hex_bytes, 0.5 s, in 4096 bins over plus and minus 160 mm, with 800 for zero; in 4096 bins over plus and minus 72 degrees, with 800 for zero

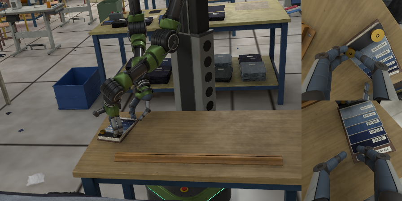R -157 781 1449, -37 76 -53, -82 -1 57, 24, tips 0 -21 145, 12 20 147, -12 20 146. L -245 766 1303, 2 100 -3, -42 4 91, 12, tips 0 14 144, 12 -17 146, -12 -14 146. Base. Camera 1670, -5 44 90, 99 12 0

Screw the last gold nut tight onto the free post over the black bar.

800800800800800800C9C8008008008008008008008008007F27F67FC800821C98FFF800800800800800800800800800800800800
